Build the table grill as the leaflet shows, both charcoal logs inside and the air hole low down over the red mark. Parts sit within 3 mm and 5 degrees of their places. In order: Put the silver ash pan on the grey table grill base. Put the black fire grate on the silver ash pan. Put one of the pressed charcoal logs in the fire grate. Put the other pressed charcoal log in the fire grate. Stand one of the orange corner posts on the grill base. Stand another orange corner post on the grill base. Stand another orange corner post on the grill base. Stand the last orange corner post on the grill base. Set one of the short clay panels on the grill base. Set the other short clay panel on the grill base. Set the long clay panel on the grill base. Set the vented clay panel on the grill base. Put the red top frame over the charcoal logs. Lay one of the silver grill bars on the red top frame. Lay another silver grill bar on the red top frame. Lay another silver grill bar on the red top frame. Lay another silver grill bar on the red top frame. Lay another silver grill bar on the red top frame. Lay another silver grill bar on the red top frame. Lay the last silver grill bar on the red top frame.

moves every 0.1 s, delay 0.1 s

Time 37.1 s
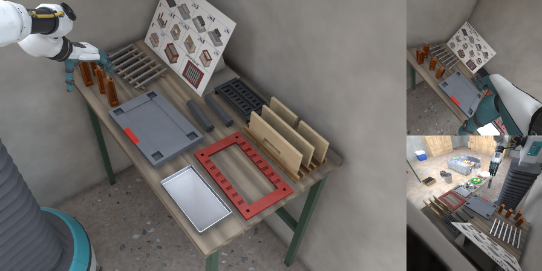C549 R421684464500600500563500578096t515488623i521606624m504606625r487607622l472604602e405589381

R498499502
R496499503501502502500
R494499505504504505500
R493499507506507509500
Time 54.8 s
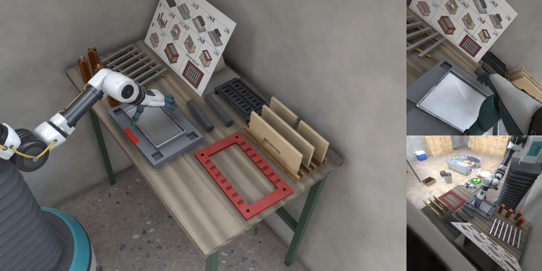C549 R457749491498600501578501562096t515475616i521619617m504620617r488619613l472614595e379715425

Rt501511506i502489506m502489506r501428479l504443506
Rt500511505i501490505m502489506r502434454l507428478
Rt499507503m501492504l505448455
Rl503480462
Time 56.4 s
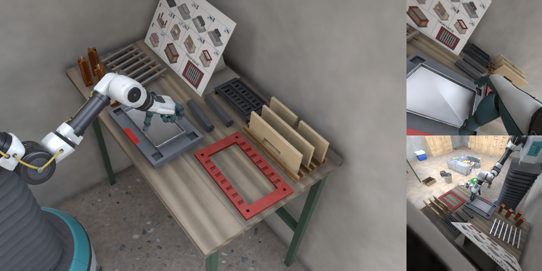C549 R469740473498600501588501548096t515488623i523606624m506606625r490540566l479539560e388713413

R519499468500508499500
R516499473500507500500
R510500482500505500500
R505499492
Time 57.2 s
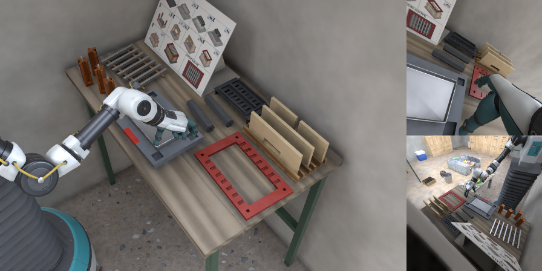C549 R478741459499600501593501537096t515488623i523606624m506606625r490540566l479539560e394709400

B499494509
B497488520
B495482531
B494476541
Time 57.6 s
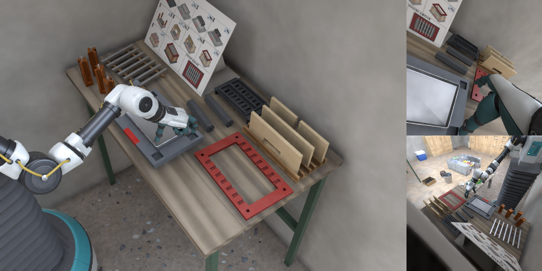C549 R479741464499600501591501541096t515488623i523606624m506606625r490540566l479539560e397709401

B494470550
B494466557
B493463563
R498498501 B492459570
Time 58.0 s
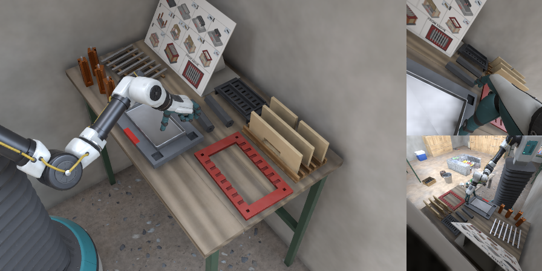C549 R481741479498600501584501554096t515488623i523606624m506606625r490540566l479539560e408709404

B492457574
B492455576
B492455576
B492455576
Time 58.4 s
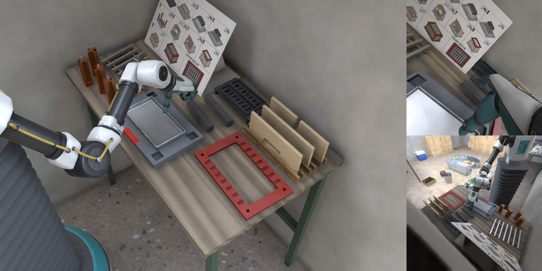C549 R480741501498600501570501571096t515488623i523606624m506606625r490540566l479539560e424709413

B492456574
B492458571
B493463564
B493467557
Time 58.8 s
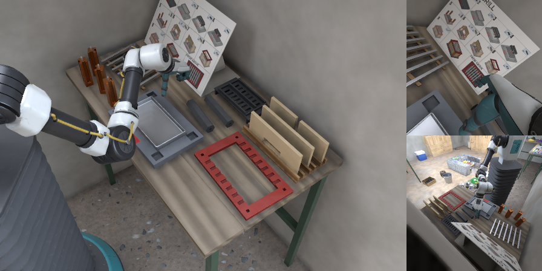C549 R474741523498600500553501585096t515488623i523606624m506606625r490540566l479539560e439709425

B494472548
B495476540
B496482531
B497488521
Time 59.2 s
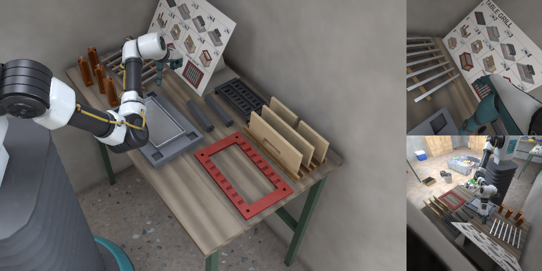C549 R467741536498600500541501591096t515488623i523606624m506606625r490540566l479539560e447709435

B499494511
hold
hold
hold
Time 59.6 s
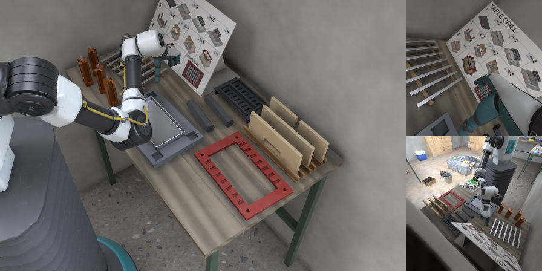C549 R465741539498600500538501592096t515488623i523606624m506606625r490540566l479539560e449709438

hold
hold
R509495489500503500500
R518491478500507500500
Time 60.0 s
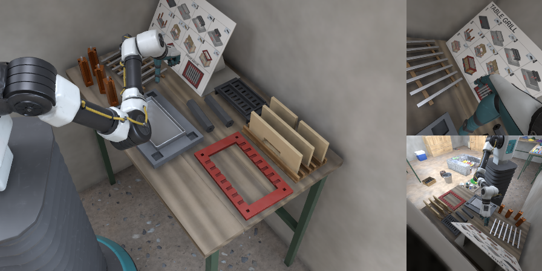C549 R466741539498600500538501592096t515488623i523606624m506606625r490540566l479539560e449709438

R528488471500509500500
R536487470500509500500
R541487473500509499500
R544488477500510499500
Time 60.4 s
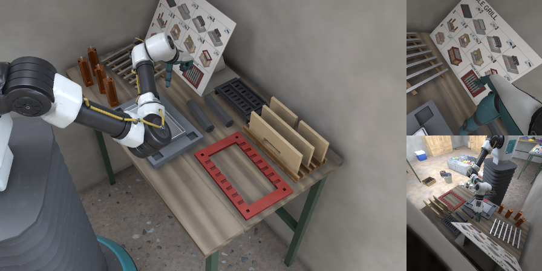C549 R479737527498600500550500587096t515488623i523606624m506606625r490540566l479539560e463703427

R547489482500511500500
R549491486499511500500
R550493490499510500500
R550495494500510499500
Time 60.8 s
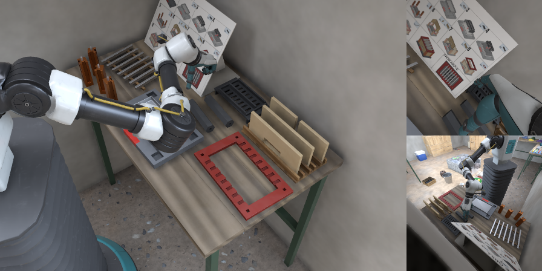C549 R500733520499600500563501578096t515488623i523606624m506606625r490540566l479539560e480686419

R551498497500510499500
R551503500500510499500
R548509503500509499500
R544516505500509499500
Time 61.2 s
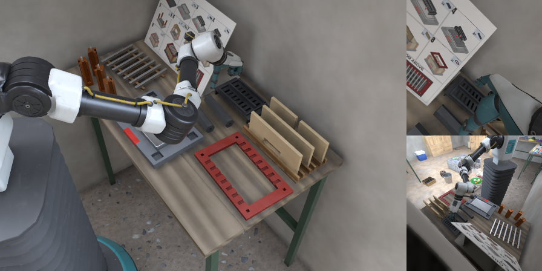C549 R522734520499600500573501568096t515488623i523606624m506606625r490540566l479539560e482682423

R534523506500508499500
R523528505500506499500
R510526503500504499500
R501520501
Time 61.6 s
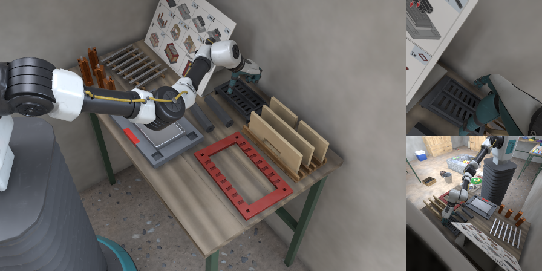C549 R536744522499600500580501560096t515488623i523606624m506606625r490540566l479539560e472688438

R497512500
R498506500500500499500
hold
R498499499
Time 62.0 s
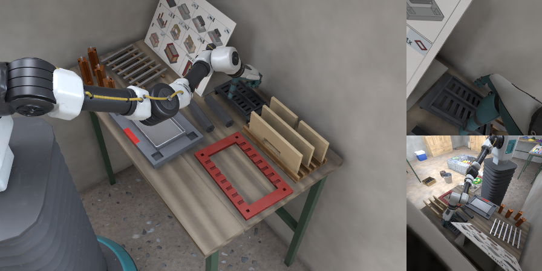C549 R536749523499600500581500559096t515488623i523606624m506606625r490540566l479539560e468690443

R498498499
hold
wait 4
R498498498
hold
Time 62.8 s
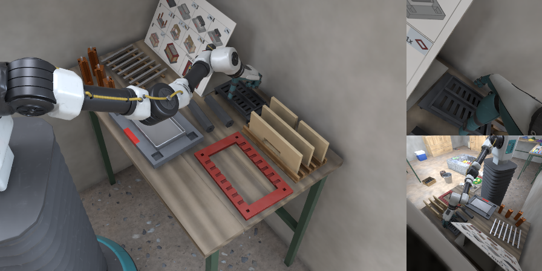C549 R536750523500600500581500559096t515488623i523606624m506606625r490540566l479539560e468690444

R498497498
hold
hold
R499500498
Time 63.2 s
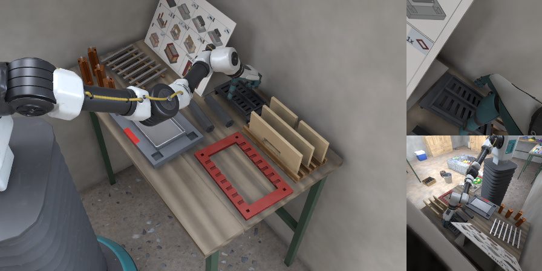C549 R536750523500600500581500559096t515488623i523606624m506606625r490540566l479539560e468690443

R499502497
R498505498
R498507498
R497508499
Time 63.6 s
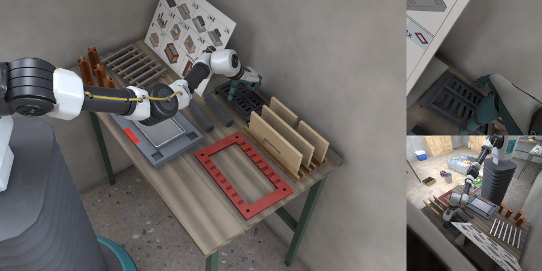C549 R536752523500600500581500559096t515488623i523606624m506606625r490540566l479539560e467690444

R498507499
R498504499
R498502498
R498500498
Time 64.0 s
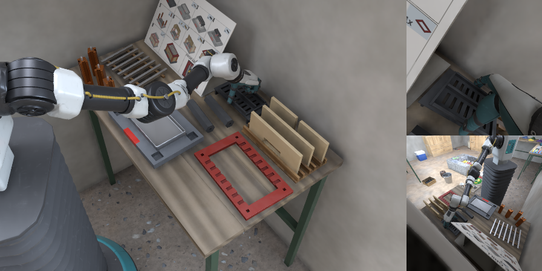C549 R536755523500600500581500559096t515488623i523606624m506606625r490540566l479539560e466690446

hold
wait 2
Rt500507501i500491501m500494500
hold
Rt500508501i501496501m500494500
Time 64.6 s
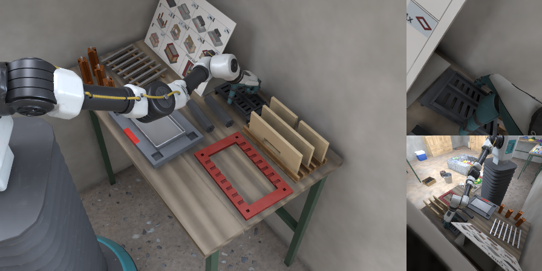C549 R536756523500600500581500559096t515489623i523604625m506605625r490540566l479539560e465691446

Rt500505502i500496501m500498500
Rt500512504i500493502m500495501r500500498l500501498
Rt501518505i499488502m500492501r500500497l501500497
R499493499499500499500t500520505i499487503m500490501r500500497l501501497
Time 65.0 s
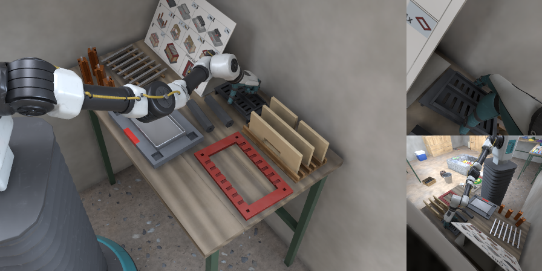C549 R536756523499600500581500559096t515490623i524602625m506602625r490540566l479539559e465690447

R499483499498498497500r500500497l501501497
R499470499495496494500r500500497
R499459498492494490500r500500497l500500498
R497455495490494488500t501509500i500495500m500496500r500500497l500500498
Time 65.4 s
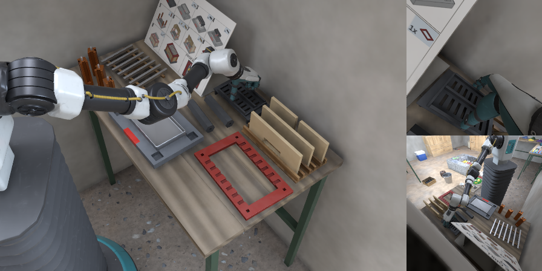C549 R536750523504600496579500561075t515504627i523593627m506595626r490540562l479540556e467690444

R496450493489495486500t501505499l500500498
R493447491489497486500t500486497i501505498m500496500r500500506l500499505
R492458491493499490500t499486497i501504498m500495499
R494479494t499490498i501502499
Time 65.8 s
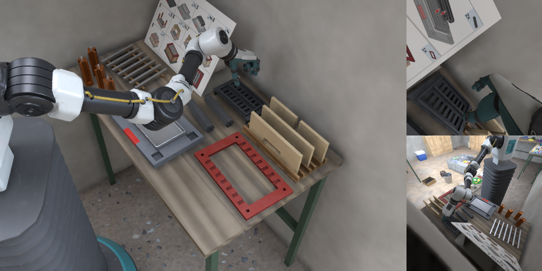C549 R536730520523596482574494567064t516511627i523589627m506591626r490540560l479540554e472689438

R498495497499500499500i500497500m500495500
Rt500503499i500495500m500495500
hold
Rt500498500i500505500m500508500
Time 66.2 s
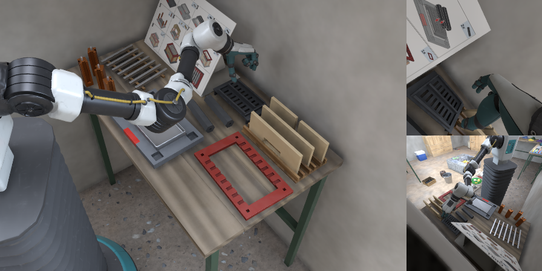C549 R535725518528594480573493567071t515501625i523589626m506584625r490540566l479539559e473688436

Rm500512500
Rm500510500
hold
hold
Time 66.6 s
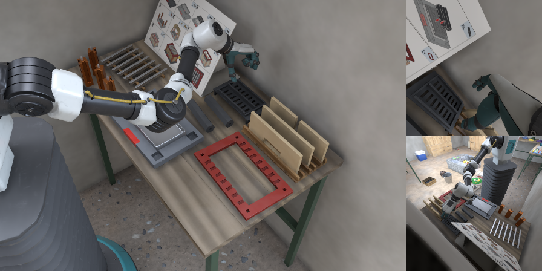C549 R535725518528594480573493567079t515499625i524594626m506593625r490540566l479539559e473688436

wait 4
R499498499
hold
hold
R500505502504502504500t500490499i500510499m500511500
R501514505508503509500t500489498i500512498m500512500
R501523506510504512500m500510500
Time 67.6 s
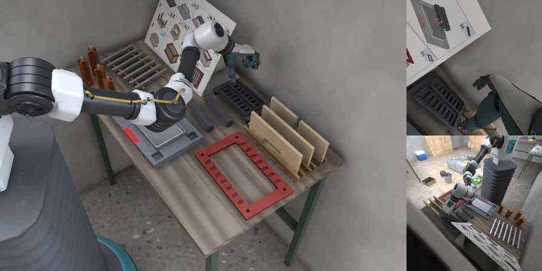C549 R535727519523596483575494566091t515494624i524600625m506600626r490540566l479539559e473688437

R501529505511504513500i500503499
R500533503510504511500i500501500
R500532501508504509500
R499527500505502506500
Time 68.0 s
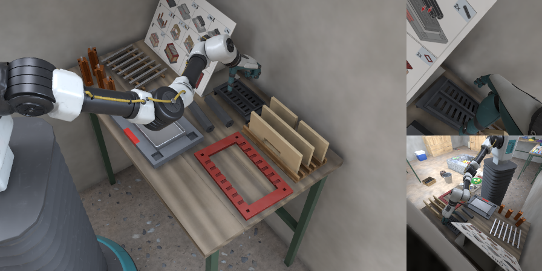C549 R535741522505600496579498561096t515488623i524606624m506606625r490540566l479539559e472689439

R499519499503501503500
R499510499502501501500
R499505499
hold
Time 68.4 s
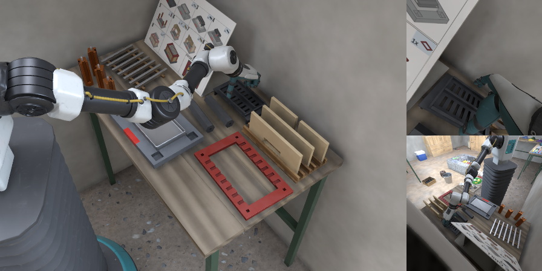C549 R535749523500600500581500559096t515488623i524606624m506606625r490540566l479539559e469690441

R499499498
hold
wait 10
R498500498
R498502497
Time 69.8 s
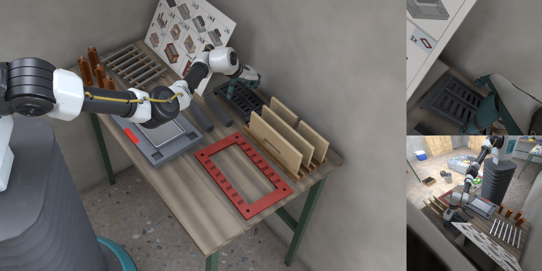C549 R535749522500600500581500559096t515488623i524606624m506606625r490540566l479539559e468691442

R498506497
R498508498
R498508499
R498506499
